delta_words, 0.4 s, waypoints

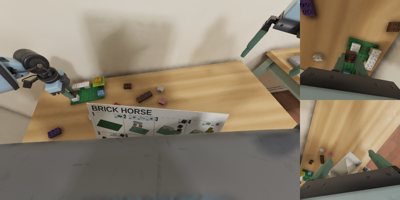R 324 197 235, 0 100 0, 80 0 -61, 110. L -414 467 305, 1 100 0, -28 0 96, 31. Base. Head -3 60. Camera 549, 0 87 50, 100 0 0

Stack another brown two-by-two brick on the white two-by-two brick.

R right 0 L left 21 down 23 away 15 cw 2 close 31 B500500500
